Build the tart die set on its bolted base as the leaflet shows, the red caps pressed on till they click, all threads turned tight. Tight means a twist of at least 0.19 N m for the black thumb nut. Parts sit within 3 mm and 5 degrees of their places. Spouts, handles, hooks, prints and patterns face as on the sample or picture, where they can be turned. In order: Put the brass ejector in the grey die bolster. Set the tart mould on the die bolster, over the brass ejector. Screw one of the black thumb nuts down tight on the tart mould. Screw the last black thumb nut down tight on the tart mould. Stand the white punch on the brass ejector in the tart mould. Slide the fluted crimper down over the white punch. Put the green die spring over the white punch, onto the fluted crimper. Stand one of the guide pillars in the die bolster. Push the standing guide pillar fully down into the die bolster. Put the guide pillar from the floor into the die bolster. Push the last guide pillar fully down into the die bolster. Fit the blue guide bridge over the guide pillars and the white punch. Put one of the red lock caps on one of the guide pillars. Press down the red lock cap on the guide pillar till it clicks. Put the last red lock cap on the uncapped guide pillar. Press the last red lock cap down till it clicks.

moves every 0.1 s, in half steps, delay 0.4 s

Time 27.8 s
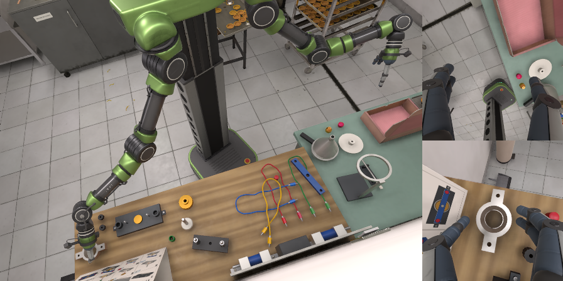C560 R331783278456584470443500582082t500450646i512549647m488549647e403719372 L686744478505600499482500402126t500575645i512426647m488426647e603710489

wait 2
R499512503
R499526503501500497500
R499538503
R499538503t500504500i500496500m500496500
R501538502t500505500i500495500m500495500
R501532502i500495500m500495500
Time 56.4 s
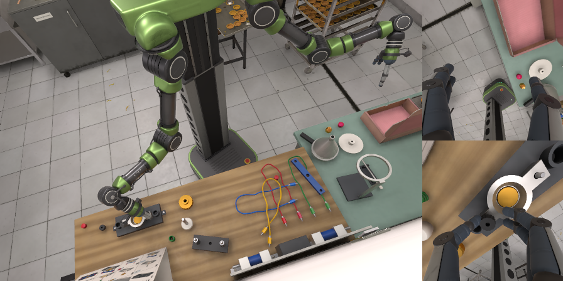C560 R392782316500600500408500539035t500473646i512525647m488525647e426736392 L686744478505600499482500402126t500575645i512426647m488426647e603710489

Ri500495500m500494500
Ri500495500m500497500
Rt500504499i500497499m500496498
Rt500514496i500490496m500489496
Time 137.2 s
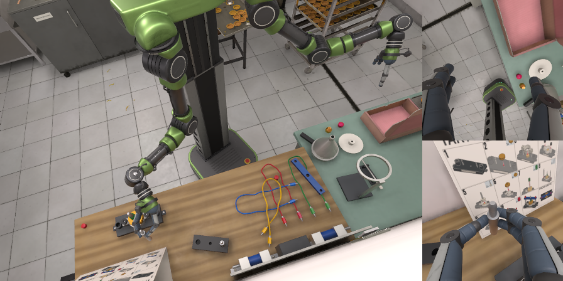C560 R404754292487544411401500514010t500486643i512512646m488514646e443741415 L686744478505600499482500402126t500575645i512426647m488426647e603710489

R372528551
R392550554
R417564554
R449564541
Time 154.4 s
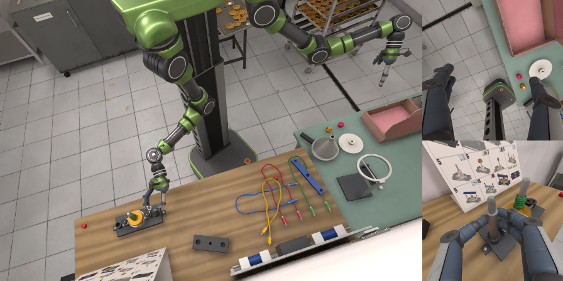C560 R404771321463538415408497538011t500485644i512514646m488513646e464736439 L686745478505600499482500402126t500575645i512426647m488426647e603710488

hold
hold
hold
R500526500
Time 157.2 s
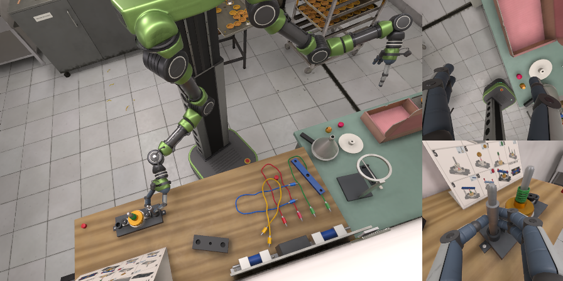C560 R405775321463538415408497538011t500486643i512514646m488514646e463737439 L686744478505600499482500402126t500575645i512426647m488426647e603710488

hold
hold
Rt500514494i500487495m500487495
R499502498t500499500i500499500m500499500
R499500498t500498500i500501500m500501500
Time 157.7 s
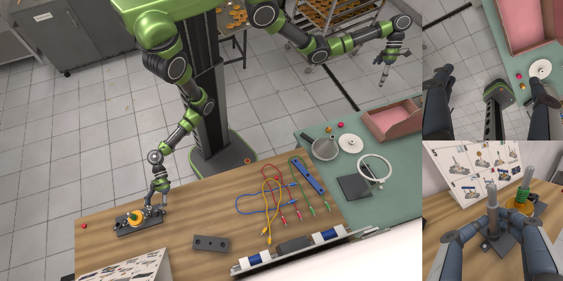C560 R405775321464539415408497538011t500486643i512514647m488514646e463737439 L686744478505600499482500402126t500575645i512426647m488426647e603710488

Rt500497500i500502500m500502500
Rt500497500i500503499m500503500
R497496499t500497500i500503499
R496482501504498501500t500499500m500502499
R496466501507498502500t500501500
R495444504513496502500t500501500
R495426504518496502500t500498501i500502500m500502500
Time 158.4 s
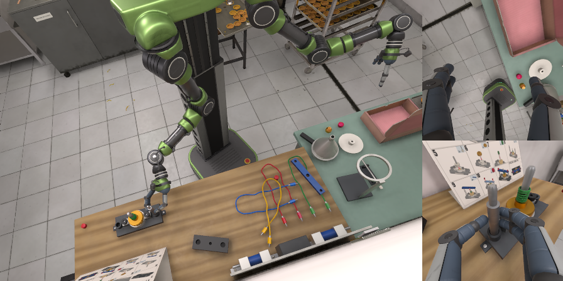C560 R405775321464539415408497538018t500483643i512518647m488518647e463736439 L686744478505600499482500402126t500575645i512426647m488426647e603710489

R492414503520494504500t500496501
R496414501520494504500t500496502
R509430495520494504500t500497501
R524450490520494502500t500498501
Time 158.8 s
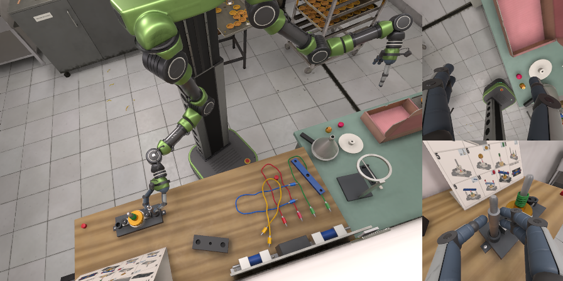C560 R405771321465542416407495537020t500483643i512520646m488520646e464736439 L686744478505600499482500402126t500575645i512426647m488426647e603710489

R529474486515496501500
R524494490511496501500
R514502493
hold
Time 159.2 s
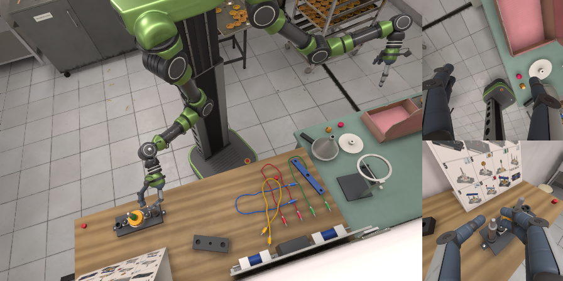C560 R405757321466551421406489533026t500478645i512522646m488521646e461737438 L686744478505600499482500402126t500575645i512426647m488426647e603710489

R499502498500500500500
hold
hold
hold
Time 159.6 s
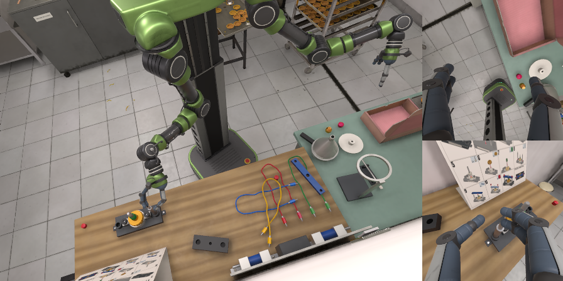C560 R410754319468556424406486530026t500478645i512522646m488521646e458738437 L686744478505600499482500402126t500575645i512426647m488426647e603710489

hold
R495506498
R494510496
R494516496
R495518498
R497522499
R498524501
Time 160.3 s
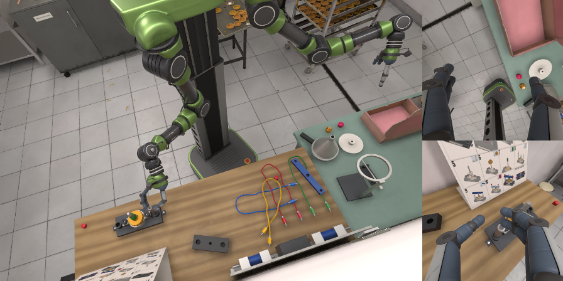C560 R410755319467556424406486530026t500478645i512522646m488521646e458738437 L686744478505600499482500402126t500575645i512426647m488426647e603710489

R498530501m500501501
R498536501
R497540499m500500502
R499542498
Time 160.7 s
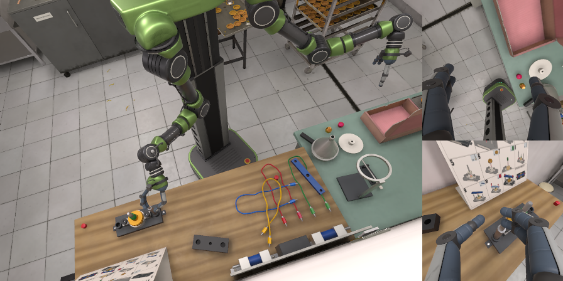C560 R409756318467555423406485530027t500478645i512522646m488521646e458738437 L686744478505600499482500402126t500575645i512426647m488426647e603710489

R499538498m500497502
Rm500496502
R500530500m500494501
Rm500494501
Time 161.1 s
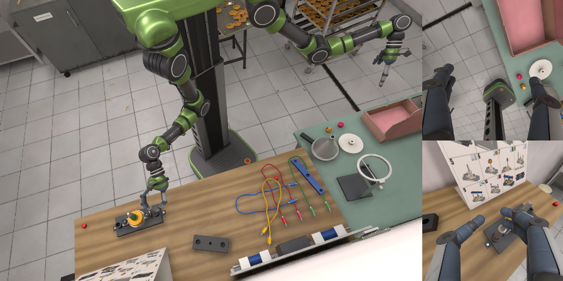C560 R409757318466554423406484530028t500478645i512522646m488524645e458738437 L686745478505600499482500402126t500575645i512426647m488426647e603710488

Rm500493501
Rm500493501
Rm500492501
Rm500492500
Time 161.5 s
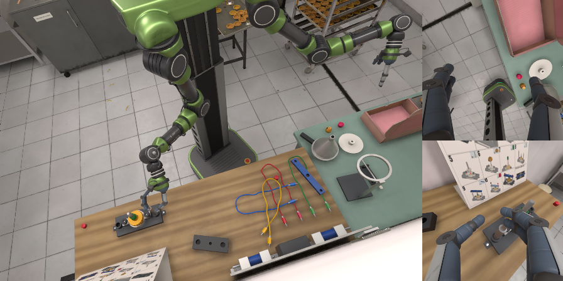C560 R409759318466554423406483530029t500478645i512522646m488525647e458738437 L686745478505600499482500402126t500575645i512426647m488426647e603710488

hold
Rm500493500
Rm500494500
hold
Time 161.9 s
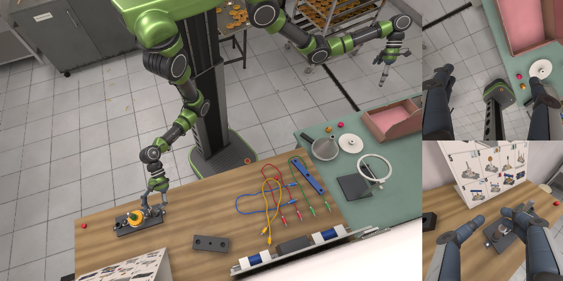C560 R409759318466554423406483530028t500478645i512522646m488524647e458738437 L686745478505600499482500402126t500575645i512426647m488426647e603710488

hold
R500528500m500496500
R501534502
R501538502m500497500
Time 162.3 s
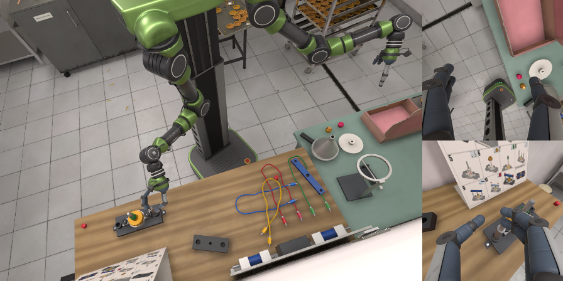C560 R409759318466554423406483530026t500478645i512522646m488521647e458738437 L686745478505600499482500402126t500575645i512426647m488426647e603710488

R501540502m500498500
hold
Rm500499501
Rm500500501
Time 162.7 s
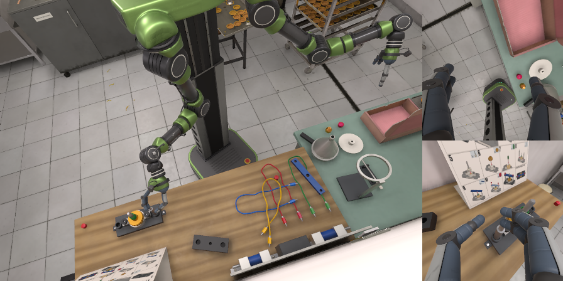C560 R410759318466554423406483530026t500478645i512522646m488519646e458738437 L686745478505600499482500402126t500575645i512426647m488426647e603710488

Rm500500502
hold
hold
Rm500500503
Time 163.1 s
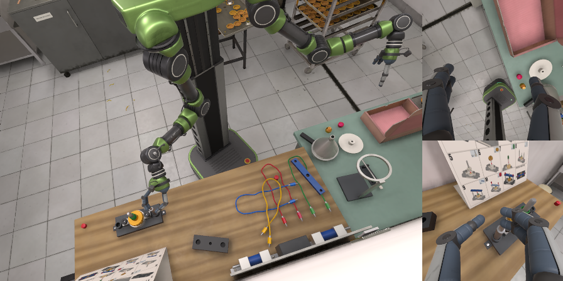C560 R410760318466554423406483530026t500478645i512522646m488520645e458738438 L686745478505600499482500402126t500575645i512426647m488426647e603710488

hold
Rm500500503
hold
Rm500501503
hold
R498528501 L490500501500498500500
R498514501 L482510508500494500500
R498496501 L465530521500488500500
R498476501m500501502 L445552538500482500500
R498462501 L431568551500476500500
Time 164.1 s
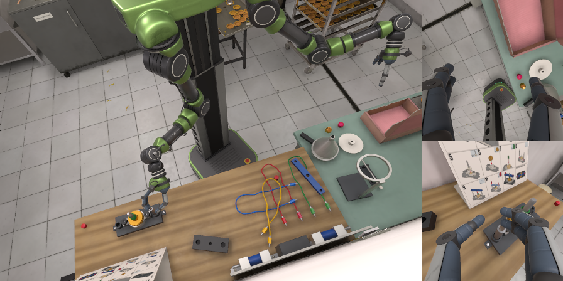C560 R410760318465554423406483530027t500478645i512522646m488521646e458738438 L686745478505600499482500402126t500575645i512426647m488426647e603710488

R496454501 L422580563501474502500
R497462503m500499498 L419586566499470503500
L418590564499470503500
L420594555499470503500
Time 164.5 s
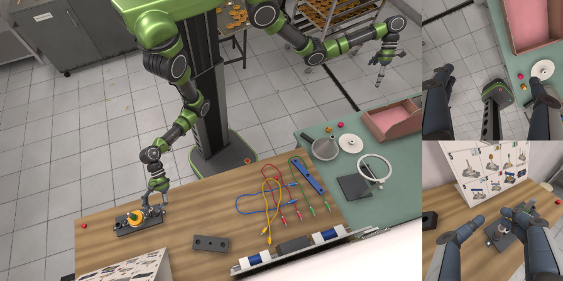C560 R410759318467556424406484530027t500478645i512522646m488522648e457738437 L682749481505600499488500401126t500575645i512426647m488426647e598715490

L421598546501470502500
L421604536501470502500
L423610529501468502500
R498502501 L428614519501468502500
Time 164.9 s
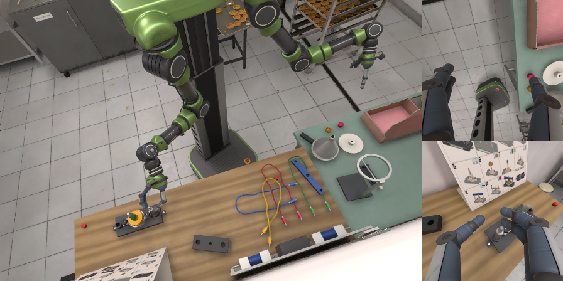C560 R410753318467556424406485530027t500478645i512522646m488521647e457738436 L669763491504600499504499400126t500575645i512426647m488426647e584726493

L431616509501468502500
L435618501501470502500
L437620496501470502500
L439620494500470500500
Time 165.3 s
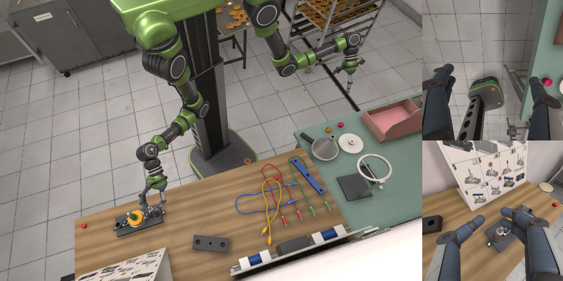C560 R410753318467556424406486530027t500478645i512522646m488521647e457738436 L657780498503600500522499402126t500575645i512426647m488426647e569734493

L440620491500470500500
L442616492500472500500
L447606493500474500500
L456586496500480500500
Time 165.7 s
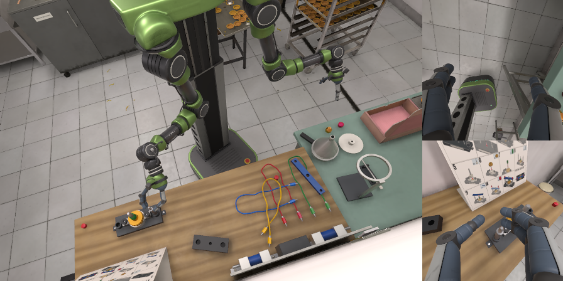C560 R410753318467556424406486530027t500478645i512522646m488521647e457738436 L646800499501600500539500408126t500575645i512426647m488426647e556738490

L467562497500484500500
L480536498
L491518499
L496506499
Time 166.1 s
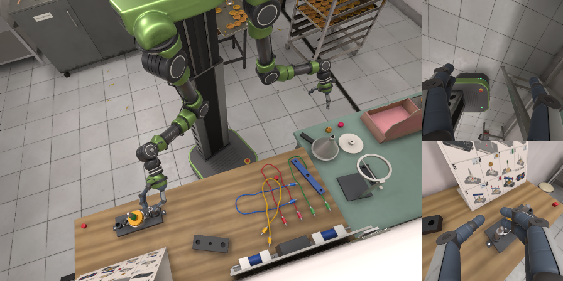C560 R410753318468556424406486530027t500478645i512522646m488521647e457738436 L637819498500600500553500415126t500575645i512426647m488426647e548740487

hold
hold
hold
hold
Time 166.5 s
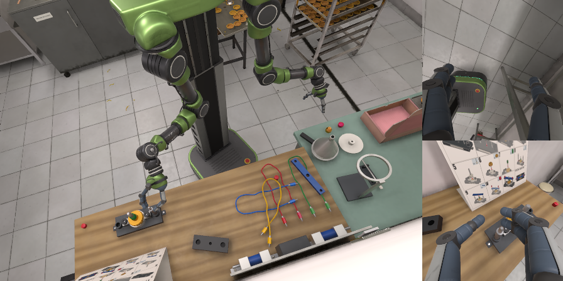C560 R410753318468556424406486530027t500478645i512522646m488521647e457738436 L633828497500600500559500419126t500575645i512426647m488426647e546740487

hold
R507500491
R519502476
R541504452499500498500
R558506429499498496500
R574506413498498494500
R581508404497496492500
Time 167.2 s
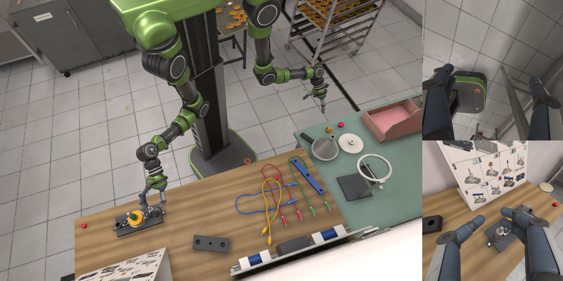C560 R410753318467556424406486530027t500478645i512522646m488521647e457738436 L632828497500600500559500419126t500575645i512426647m488426647e546740487

R584508401497496492500
R586508400497496492500
R587508402497496492500
R587508402497496492500
